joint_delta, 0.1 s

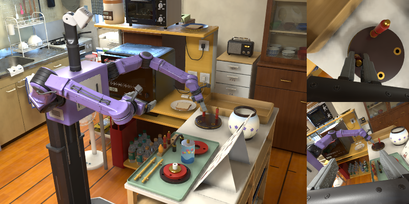R joints 138 28 24 78 75 -98 116, 545 -101 437, -17 97 -15, 96 13 -24, 94. L joints 113 82 44 78 68 55 21, 518 641 82, 35 24 -90, 54 -84 -1, 18. Torso joints 819. Base. Camera 1275 -1157 1000, -49 77 -41, 85 53 -2

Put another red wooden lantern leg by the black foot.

L498499500497508499495516 B500500500
